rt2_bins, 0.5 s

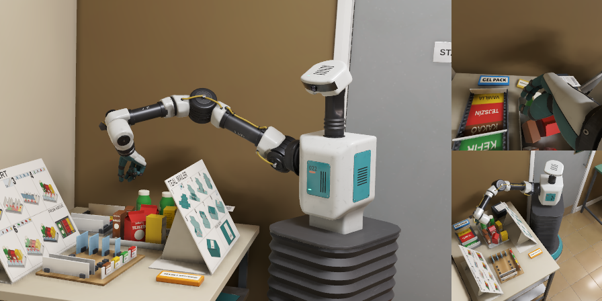R 342 -647 1047, 3 -38 -93, -99 -11 2, 15, tips 15 32 125, 24 62 125, 7 62 125, -10 41 66, -21 39 60. Base. Camera 1636 1090 1470, -71 -69 -14, -70 71 5

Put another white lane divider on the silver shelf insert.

0 129 132 131 129 128 126 216 128 128 128 128 128 128 128 128 128 128 128 128 128 128 128 128 128 128
